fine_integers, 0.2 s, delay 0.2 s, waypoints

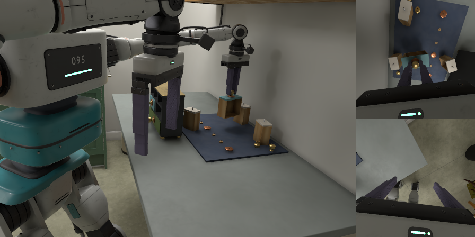R 430 -97 260, 0 0 -100, 0 -100 0, 128. L 437 643 180, 0 -1 -100, -54 -84 0, 24. Base. Camera 651 -564 497, -33 87 -36, 92 38 6
42963,-9680,26028,-31400,13,-14,12800,43717,64289,18034,30079,-8906,97,2351,0,0,0

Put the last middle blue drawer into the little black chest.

42972,-9724,26016,-31399,13,-18,12800,43681,64303,18206,30289,-8350,-21,1217,17,-11,-10
